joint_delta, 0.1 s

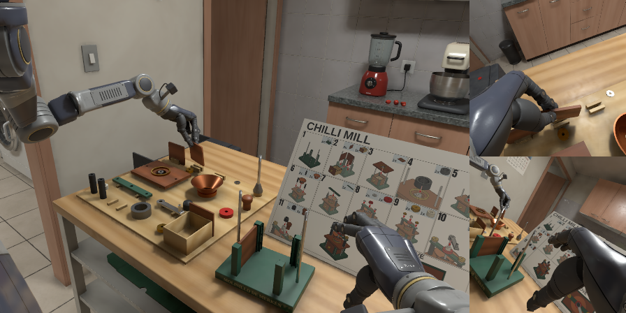R joints 37 51 -50 46 115 -81 -85, 580 -139 1035, 5 65 -75, 26 72 64, 96, tips 15 -12 123, 21 106 124, 4 106 125, -13 107 122, -28 104 102. L joints 87 50 -65 71 65 -56 7, 494 540 987, 23 -36 -91, -85 -53 -1, 0, tips 13 -37 125, 24 -50 125, 7 -54 125, -10 -41 58, -21 -41 52. Torso joints 703. Base. Camera 269 -473 1392, 31 86 -40, 94 -33 3

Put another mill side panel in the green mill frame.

R499500500497500500498500 L496512499540518463498500t503480493i498505497m499506498r499499498l500499498 B500500500
